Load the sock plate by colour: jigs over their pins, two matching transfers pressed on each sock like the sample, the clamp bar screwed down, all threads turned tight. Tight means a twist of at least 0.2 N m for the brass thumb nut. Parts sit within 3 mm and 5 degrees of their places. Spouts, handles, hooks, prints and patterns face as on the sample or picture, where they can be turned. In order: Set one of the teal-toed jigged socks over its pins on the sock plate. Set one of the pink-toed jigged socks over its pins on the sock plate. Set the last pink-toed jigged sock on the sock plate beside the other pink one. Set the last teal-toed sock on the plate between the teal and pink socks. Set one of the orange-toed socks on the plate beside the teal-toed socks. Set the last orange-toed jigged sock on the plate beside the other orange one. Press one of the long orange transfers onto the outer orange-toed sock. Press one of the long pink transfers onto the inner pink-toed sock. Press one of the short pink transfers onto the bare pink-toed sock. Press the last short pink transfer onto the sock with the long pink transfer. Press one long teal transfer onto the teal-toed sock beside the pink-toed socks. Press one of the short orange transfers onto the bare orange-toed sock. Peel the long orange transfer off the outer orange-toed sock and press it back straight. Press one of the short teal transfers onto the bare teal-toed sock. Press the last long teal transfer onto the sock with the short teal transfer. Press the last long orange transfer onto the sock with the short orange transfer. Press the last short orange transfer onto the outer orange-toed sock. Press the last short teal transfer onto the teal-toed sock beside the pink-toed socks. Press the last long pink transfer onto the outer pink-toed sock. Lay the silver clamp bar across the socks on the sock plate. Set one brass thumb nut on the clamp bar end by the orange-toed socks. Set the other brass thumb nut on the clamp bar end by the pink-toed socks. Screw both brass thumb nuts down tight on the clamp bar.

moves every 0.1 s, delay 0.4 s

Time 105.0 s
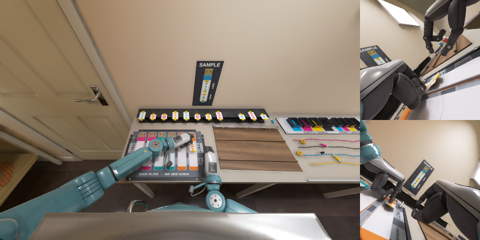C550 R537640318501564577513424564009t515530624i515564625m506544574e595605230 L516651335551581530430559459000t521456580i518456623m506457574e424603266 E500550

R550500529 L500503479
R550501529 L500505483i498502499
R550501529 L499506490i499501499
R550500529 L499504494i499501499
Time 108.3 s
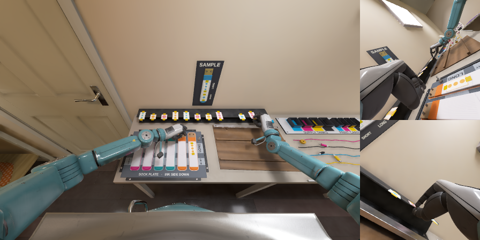C550 R614639370501564577513424564000t515537624i516554626m506544574e612586260 L506640341551581529430559459000t521456580i518453624m506457574e412593276 E500550

hold
R500501499t501505498m500500497
Ri500498499m500500497
Rm500500497
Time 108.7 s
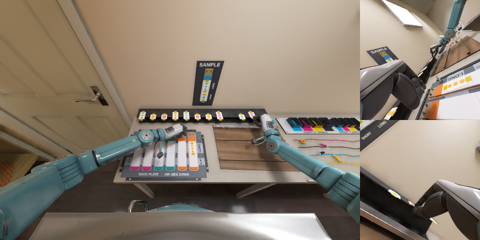C550 R615639370501564577513424563000t515538624i517552626m506544574e612586260 L506640341551581529430559459000t521456580i518453624m506457574e412593276 E500550

hold
Rm500500497
hold
L502501497
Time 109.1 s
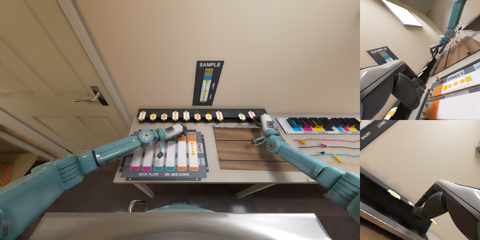C550 R615639370501564577513424563000t515538624i517551625m506544570e612586260 L506640341551581529430559459000t521456580i518453624m506457574e412593276 E500550

R500499499 L505503493
R500496501 L509507486
R500493502 L514510480
R500490503 L517512475
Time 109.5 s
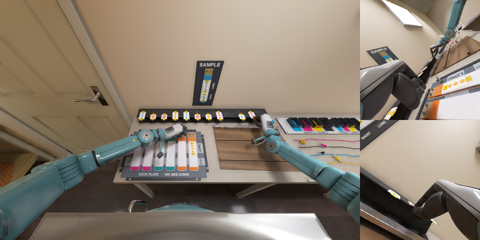C550 R615639370501564577513424563000t515538624i517551625m506544567e612586260 L506640341551581529430559459000t521456580i518453624m506457574e412593276 E500550

R500487504 L517513475
R500483505 L515513478
R500479504 L510512485
R501477503e511490495 L506510492
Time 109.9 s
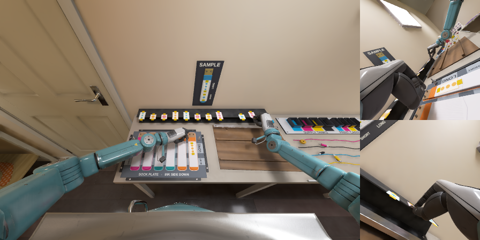C550 R614637370501564577513424564000t515538624i517550625m506544566e612585260 L510642336551581529430559459000t521456580i518453624m506457574e413594275 E500550

R500479501e510490495 L502509497
R500485501 L501508499
R500493500 L499508500
L498507500e506509488
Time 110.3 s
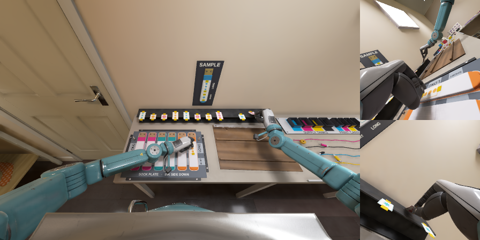C550 R614631372501564577513424564000t515538624i517549625m506544566e615583258 L516648327551581529430559459000t521456580i518453624m506457574e416598271 E500550

L498506500e505507489
L498505500e504505492
L498505501e503503495
L499505502e503502497
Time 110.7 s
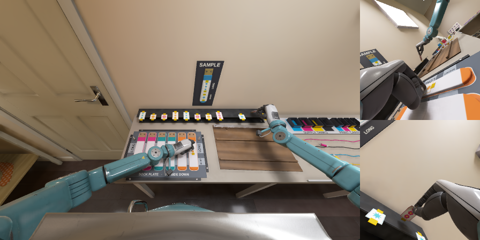C550 R615624373501564577513424564000t515538624i517549625m506544566e618580257 L517651326551581529430559460000t521456580i518453624m506457574e420603265 E500550

L499505503e503502499
L499505504i499502499e503502499
L499505505e504502499
L498505505e504501499
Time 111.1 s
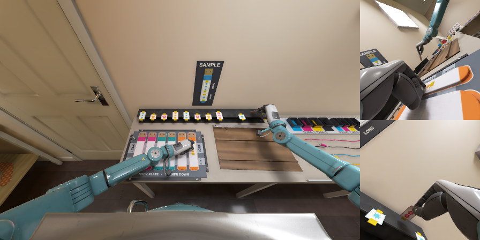C550 R615624373501564577513424564000t515538624i517549625m506544566e618580257 L516652326552580529430559460000t521456580i517451625m506457574e420604264 E500550

L498505505i499499500e503501499
Le503501499
hold
hold
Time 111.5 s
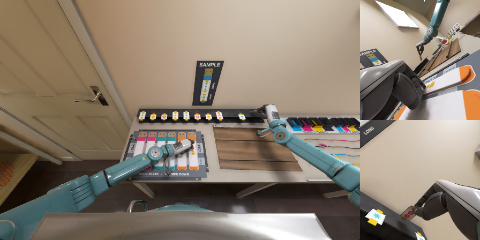C550 R615624373501564577513424563000t515538624i517549625m506544566e618580257 L517652327552580529430560460000t521456580i517453624m506457574e421604264 E500550

hold
hold
Li499497501
R500500502
hold
Li499497501
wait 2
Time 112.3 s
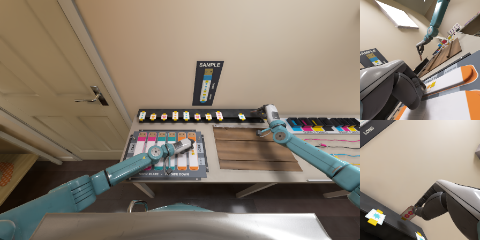C550 R615624373501564577513424563000t515538624i517549625m506544566e618580257 L517652328552580529430559460000t521456580i517454624m506457574e422604264 E500550

hold
L499505503
L499505504
L499504505i500501500
L499504506
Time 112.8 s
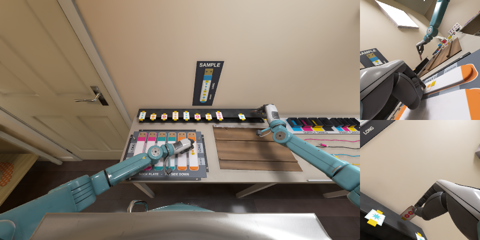C550 R615624373501564577513424563000t515538624i517549625m506544566e618580257 L516652328552580529430559460000t521456580i517451625m506457574e422604264 E500550

L499504506
L499505506
L499505506i500502499
L499505505
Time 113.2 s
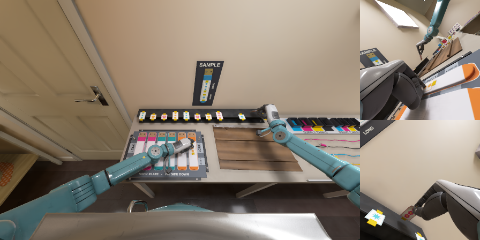C550 R615624373501564577513424563000t515538624i517549625m506544566e618580257 L516652329552580529430559460000t521456580i517450625m506457574e422604264 E500550

L498505505i500502499
L498505505i499499500
L498505505
Li499498501
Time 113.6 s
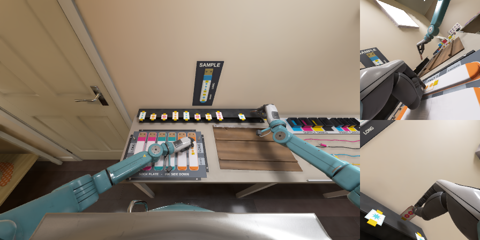C550 R615624373501564577513424563000t515538624i517549625m506544566e618580257 L517652330552580529430560460000t521456580i517451625m506457574e423604264 E500550

Li500505499
L499504502
Li500504499
Li501505498
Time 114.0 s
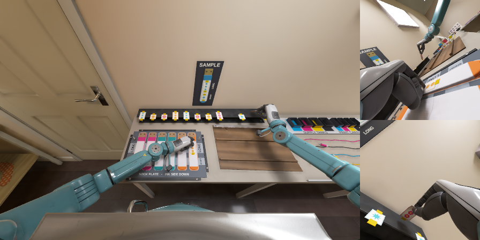C550 R615624373501564577513424563000t515538624i517549625m506544566e618580257 L516652331552580529430559460000t521456580i517449625m506457574e424604264 E500550

L499504501
L499503501
L506496501i500502499
L511490499499498502500
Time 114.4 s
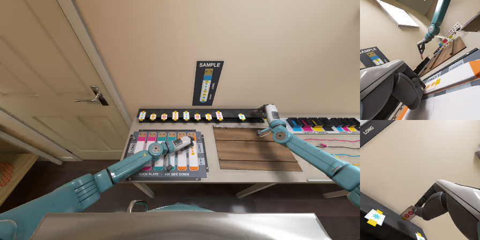C550 R615624373501564577513424564000t515538624i517549625m506544566e617580257 L516652331552580529430559460000t521456580i517451625m506457574e424604265 E500550

L503492498498496503500i500502499
L494493498496493505500i500499500
L494491496494491507500
L497490495494489509500
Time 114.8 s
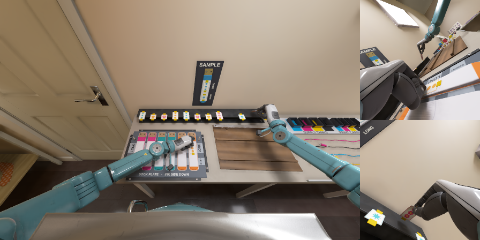C550 R615624373501564577513424564000t515538624i517549625m506544566e618580257 L519650331550581529430558459000t521457580i518455623m506457574e422600271 E500550

L500488493493489509500
L501487493493489509500
L500490495494492508500
L500494497496495505500
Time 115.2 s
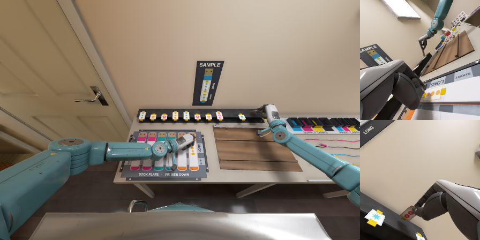C550 R615624373501564577513424564000t515538624i517549625m506544566e618580257 L517646330541586530431551448000t521457581i518456623m506457574e418585286 E500550

hold
hold
hold
Lt500499502i499495502
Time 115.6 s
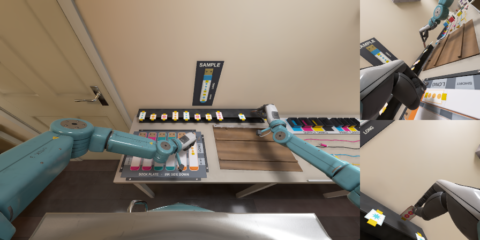C550 R615624373501564577513424564000t515538624i517549625m506544566e617580257 L517642328527593527434538435000t521457581i518456623m506457574e422573296 E500550

Lt499501517i498485504
Lt497518538i497464505
Lt494542541i496448500
Lt495552526i499456499
Lt497540507
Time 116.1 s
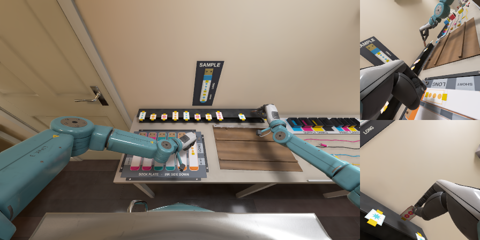C550 R615624373501564577513424564000t515538624i517549625m506544566e618580257 L517642328526593527435537434000t521457581i518455623m506457574e423573296 E500550

Lt499519498i501487497
Lt500507498i500492498
hold
Li500497499
